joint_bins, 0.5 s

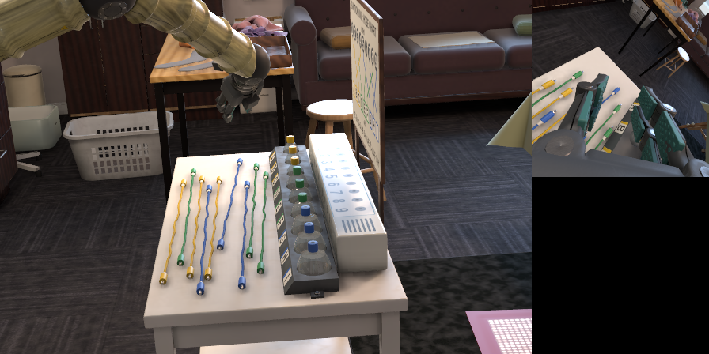R joints 115 21 44 84 10 -35 68, 871 72 995, 6 80 -59, 95 13 28, 44. Torso joints 621. Base. Camera 303 -1841 1515, 30 90 -33, 94 -33 -6

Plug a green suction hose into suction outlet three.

89 142 156 122 161 165 126 99 128 128 128 128
